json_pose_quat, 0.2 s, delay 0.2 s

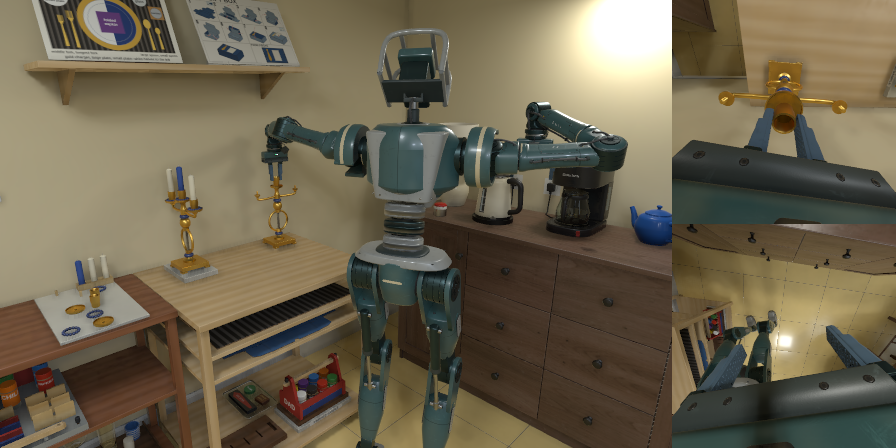R 300 -335 409, 0 0 -100, 0 -100 0, 110. L 328 734 317, 0 -1 -100, -83 55 -1, 29. Base. Camera -1353 -444 696, 85 44 -28, 46 -89 -2
{"right": {"position": [0.300, -0.335, 0.409], "rotation": [0.002, -1.000, 0.000, 0.000], "gripper": 0.110}, "left": {"position": [0.328, 0.734, 0.317], "rotation": [0.001, 0.473, -0.881, 0.003], "gripper": 0.029}, "base": [0.000, 0.000, 0.000]}

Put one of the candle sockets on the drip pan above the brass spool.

{"left": {"position": [0.328, 0.735, 0.317], "rotation": [0.000, 0.638, -0.770, 0.004], "gripper": 0.044}}
